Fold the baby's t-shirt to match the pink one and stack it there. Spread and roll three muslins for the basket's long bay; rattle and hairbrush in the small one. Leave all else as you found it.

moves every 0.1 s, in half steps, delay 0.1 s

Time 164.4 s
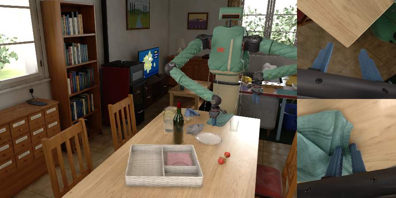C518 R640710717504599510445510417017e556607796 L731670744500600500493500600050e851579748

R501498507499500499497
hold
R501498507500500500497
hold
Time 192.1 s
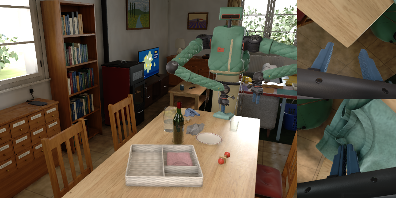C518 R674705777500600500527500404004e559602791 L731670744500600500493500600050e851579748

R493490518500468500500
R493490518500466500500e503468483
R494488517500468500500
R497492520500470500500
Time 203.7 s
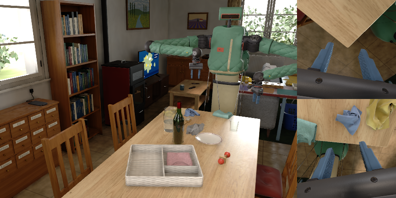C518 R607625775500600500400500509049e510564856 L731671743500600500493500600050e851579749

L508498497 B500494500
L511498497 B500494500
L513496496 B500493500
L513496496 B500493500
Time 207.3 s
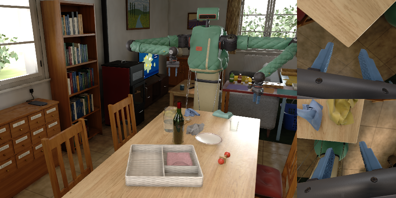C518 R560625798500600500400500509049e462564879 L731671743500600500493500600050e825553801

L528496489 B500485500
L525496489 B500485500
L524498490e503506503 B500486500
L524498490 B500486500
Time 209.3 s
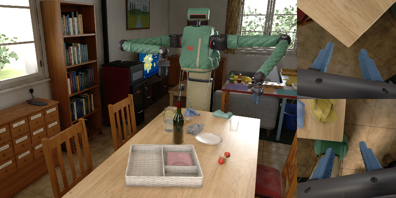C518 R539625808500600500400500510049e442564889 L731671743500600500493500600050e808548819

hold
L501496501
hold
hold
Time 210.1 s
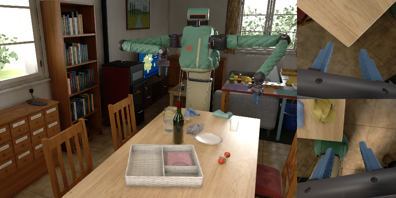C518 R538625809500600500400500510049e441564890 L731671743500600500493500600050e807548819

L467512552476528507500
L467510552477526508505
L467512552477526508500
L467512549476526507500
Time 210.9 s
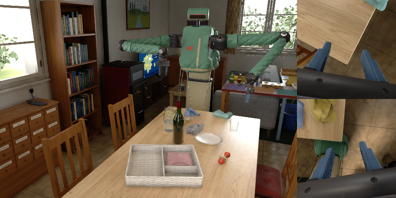C518 R538625809500600500400500510049e441564889 L719676762485595472527532591058e810542826

L467510552476528507500e504516510
L466512551477524508504
L463524545477516508500
L462534535477508511500
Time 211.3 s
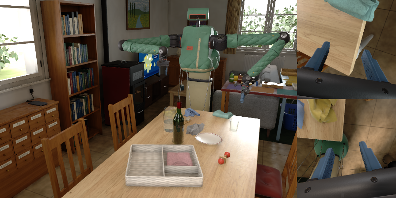C518 R538625809500600500400500510049e441564889 L711679773472587460541548577062e811544830

L458540531476504513500
L456542533476504513500
L456542535475504514505
L455544537473504516500
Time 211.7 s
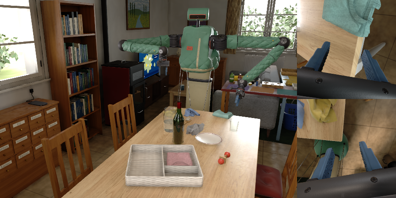C518 R538625809500600500400500510049e441564889 L704687779465578449540562567062e809555822

L449548542470504516500
L448548541470504516500
L445548544470506516500
L459536535477504511500
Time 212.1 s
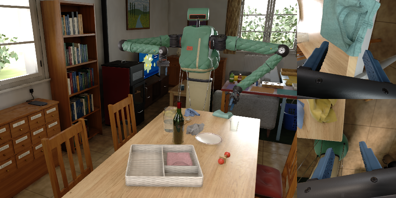C518 R538625809500600500400500510049e441564889 L693699788454560434533580550067e797571799

L482514518489500506503
hold
L501496501500500500500
hold
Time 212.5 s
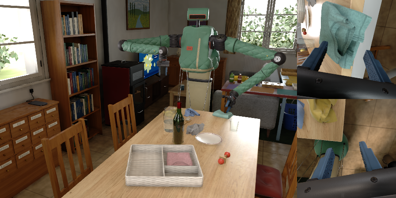C518 R538625808500600500400500510049e441564889 L688704792450550429529587541070e788583789

hold
hold
hold
L499504501490500507503e490522496
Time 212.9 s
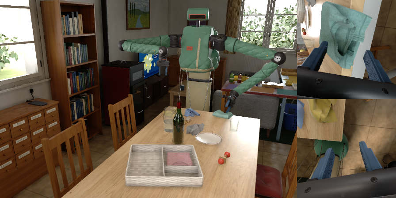C518 R538625809500600500400500510049e441564889 L688704792450550430529587541070e788583789

L497512500479500516507e483546494
L497516500475500517500e480558497
L497516500475500517504e483558503
L497516500475500517500e483558506
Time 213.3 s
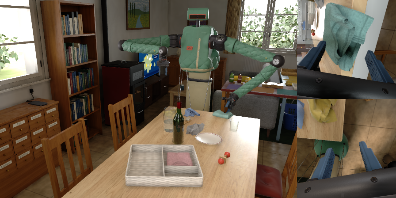C518 R538625809500600500400500510049e441564889 L687706791446537424521593530077e785591789

L499516501475500517504e483558508
L499516501476500518500e483558511
L497514500477500517500e483556514
L492508494484500510500e487536507
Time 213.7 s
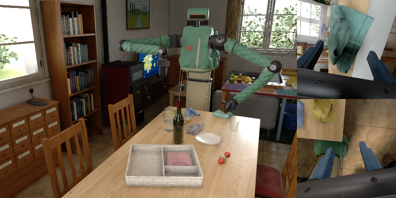C518 R538625809500600500400500510049e441564889 L687710791442515420509599512085e782603791

L490502487
L486498483
L486498483
L486498483
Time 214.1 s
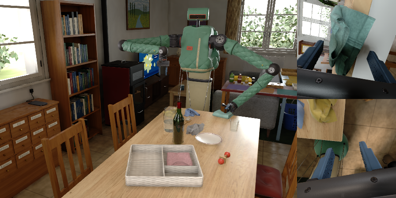C518 R538625809500600500400500510049e441564889 L685712788442507419504600505085e780608792

L487498484
L487498484
L487498484
L492492492
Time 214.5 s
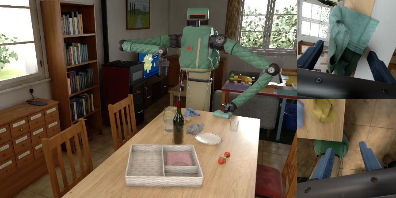C518 R538625809500600500400500510049e441564889 L682712785442507419504600506085e779608791

L497488500
L501486504
L501484504
L501484504
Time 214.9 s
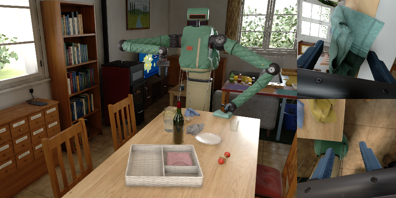C518 R538625809500600500400500510049e441564889 L681710783442507419504600506085e780607791

L500484506
L501484507
L504484507
L504482507
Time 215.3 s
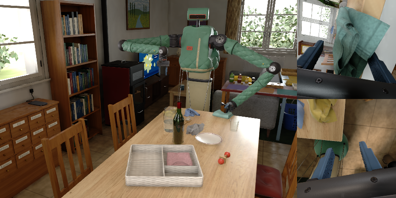C518 R538625809500600500400500510049e441564889 L682707784442507419504600506085e781605791

L503482508
L504482510
L504484510e501490496
L503484506
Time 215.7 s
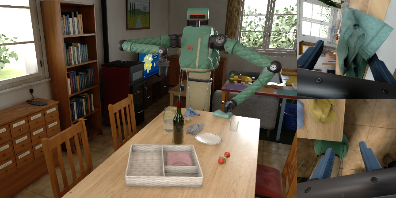C518 R538625809500600500400500510049e441564889 L683704785442507419504600506085e783602792

L500482503
L501482504
L503482506
L501482504
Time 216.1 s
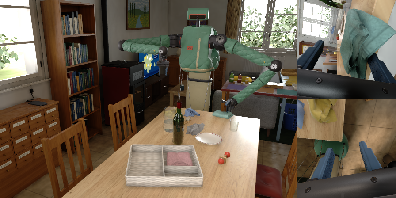C518 R538625809500600500400500510049e441564889 L683702786442507419504600506085e784600792

L500484506
L499488504
hold
hold
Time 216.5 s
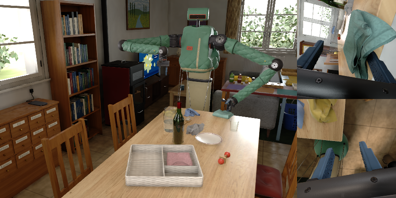C518 R538625809500600500400500510049e441564889 L684699787442507419504600506085e786598793

hold
L496498496500500500495
L492500492500500500490
L490500490
L490500490500500500494
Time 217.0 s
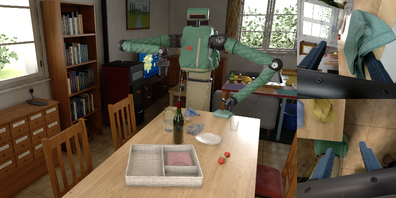C518 R538625809500600500400500510049e441564889 L683699785442507419504600506075e786598793

L489500489
L489500489500500500495
L490500490
L490500490500500500495
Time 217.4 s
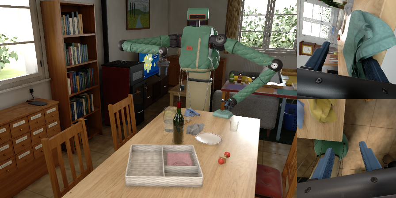C518 R538625809500600500400500510049e441564889 L681699783442507419504600506064e785599792

L492500489
L492500489500500500495
L490500490
L490500490
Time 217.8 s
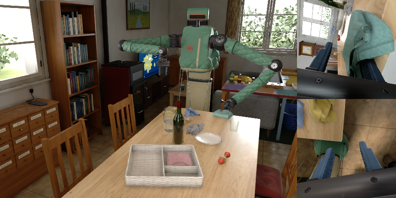C518 R538625809500600500400500510049e441564889 L679700780442507419504600506054e784599791

L494498494
hold
hold
hold
L499498501
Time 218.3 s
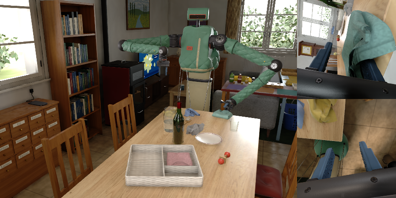C518 R538625809500600500400500510049e441564889 L678700778442507419504600506055e783600791

L499498501500500500495
L497496500
L496496496499500499490
L493496493
L493496493499500501494e492502489
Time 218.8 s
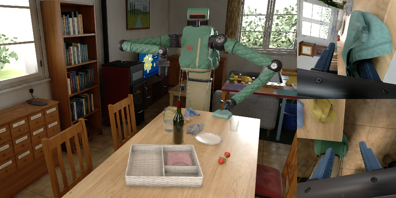C518 R538625809500600500400500510049e441564889 L677700777442507419505600506045e783600791

L494498497
L497502500500500500493
L500504503
L500504503500500500494
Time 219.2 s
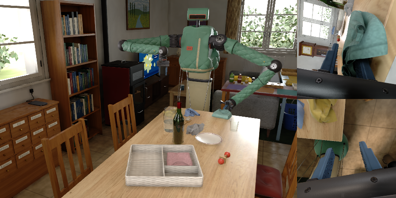C518 R538625809500600500400500510049e441564889 L676701776442507419504600506032e782600789

L500504503
L499504504500500500493
L499504504
L499504501500500500494
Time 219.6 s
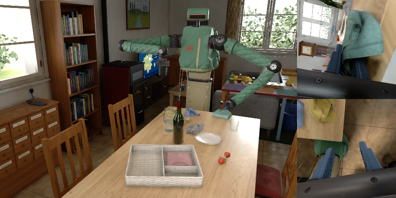C518 R538625809500600500400500510049e441564889 L676702776442507419504600506019e782601789

L499504501
L500504503500500500495
L500506503
L499504501499500499495
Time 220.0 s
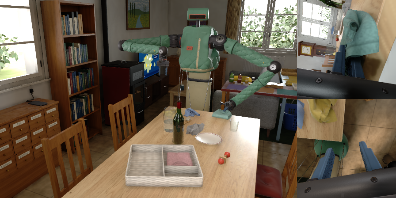C518 R538625809500600500400500510049e441564889 L676704776442507419504600506007e781602789

L499504501
L500504503
hold
L499498501
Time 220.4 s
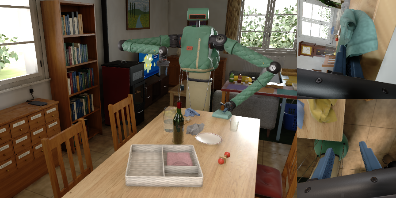C518 R538625809500600500400500510049e441564889 L676705777442507419504600505005e780604789

hold
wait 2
L499484499508500494500
L496472496517500489500
L496466496520500486500
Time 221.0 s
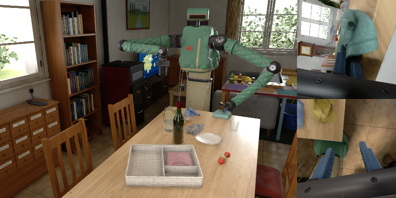C518 R538625809500600500400500510049e441564889 L676704776442510419506600508005e781602789

L496468499521500484500
L494466497521500484500
L496466496520500486500
L493464490520500486500
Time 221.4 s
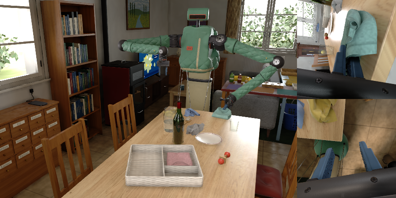C518 R538625809500600500400500510049e441564889 L675698775445528422516596523005e787591792

L489462486521500484500
L484460482521502484500
L486460483520502486500
L487460484521500484500
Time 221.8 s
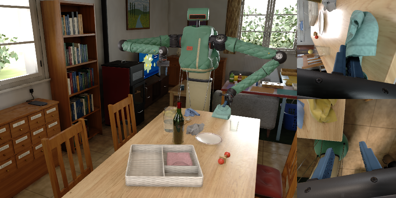C518 R538625809500600500400500510049e441564889 L674691772448544427525590536005e792580795

L486460483521500484500
L486458483521500484500
L484458484520500486500
L483458480520500486500
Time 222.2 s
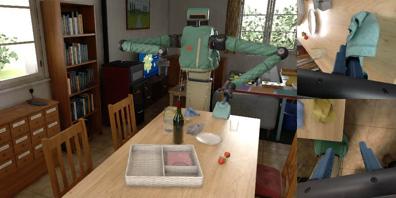C518 R538625809500600500400500510049e441564889 L671683768453560435535580549005e796572797

L480460477518500487500
L482460476517500489500
L482460476516500487500
L482460476517500486500
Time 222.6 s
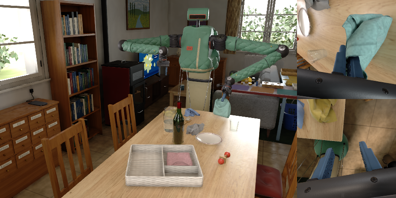C518 R538625809500600500400500510049e441564889 L666674762461574446543567560005e796568797

L482458476518500487500e484490473
L482458476517500489500
L480458477516498487500
L482458484511500492500
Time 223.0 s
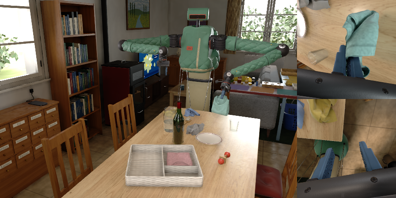C518 R538625809500600500400500510049e441564889 L663666756468584455549555568005e794566793

L483452489507500496500
L486450494
L486450494501500499500
L484452493501500499500
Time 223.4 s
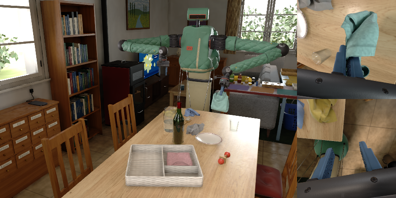C518 R538625809500600500400500510049e441564889 L659656753472587461551548571005e792565791

L484454493503500497500
L489470497
hold
hold
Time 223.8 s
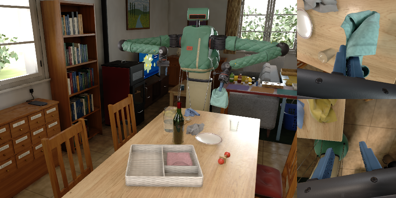C518 R538625809500600500400500510049e441564889 L656648752473589462551546572005e791564789

hold
hold
hold
hold
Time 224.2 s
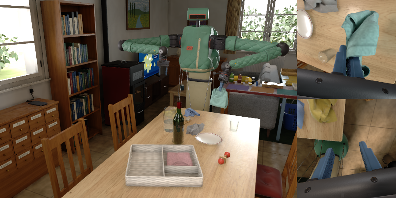C518 R538625809500600500400500510049e441564889 L656648752473588462551547572005e791564789

hold
hold
hold
hold
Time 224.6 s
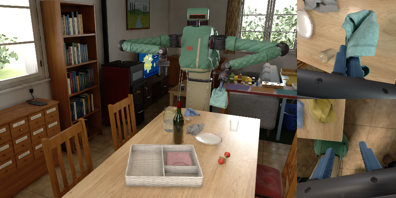C518 R538625809500600500400500510049e441564889 L656648752473588462551547572005e791564789

hold
hold
hold
hold
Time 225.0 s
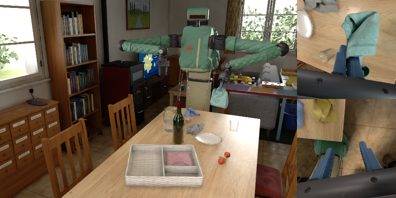C518 R538625809500600500400500510049e441564889 L656648752473588462551547572005e791564789

hold
hold
hold
L487474496
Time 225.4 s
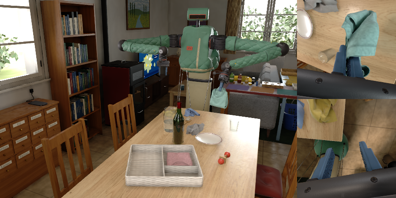C518 R538625809500600500400500510049e441564889 L656648752473588462551547572005e791564789

L476452487499500501500
L470442487
L470444487
L472444486
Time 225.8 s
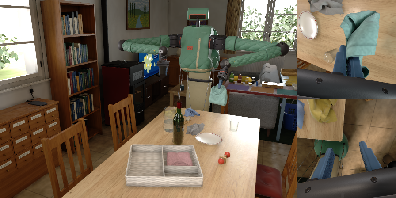C518 R538625809500600500400500510049e441564889 L653642750472588462551547572005e789563787

L470444484497500500500e475488466
L470442484
L472442486
L470444487
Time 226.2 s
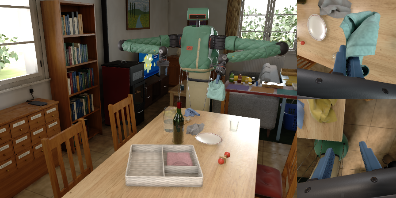C518 R538625809500600500400500510049e441564889 L646629745472588461551548571005e785561782

L470444487499500501500
L472444486
L472444486
L472444486
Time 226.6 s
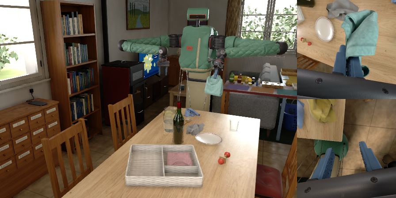C518 R538625809500600500400500510049e441564889 L640617742471587460551549571005e781559777

L469442486499500501500
L470444487e466482466
L473446487
L483466494
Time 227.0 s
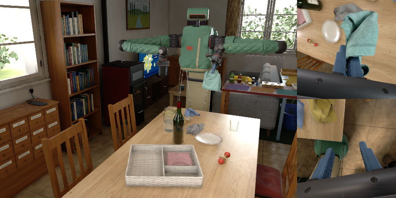C518 R538625809500600500400500510049e441564889 L635608739471587460550550571005e776556771

hold
hold
L500496503
hold
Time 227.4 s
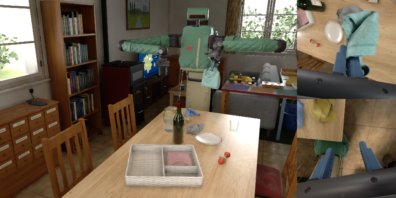C518 R538625809500600500400500510049e441564889 L632602737471587460550550571005e774554769

hold
B500496503
B500490508
B500482514
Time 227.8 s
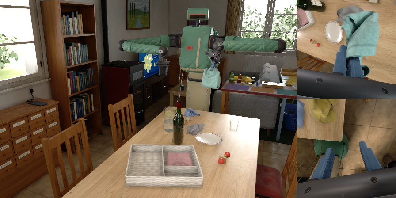C518 R538625808500600500400500509049e441564889 L632602737471587460550550571005e774554770

B501474520
B501466525
B501460530
B501454535
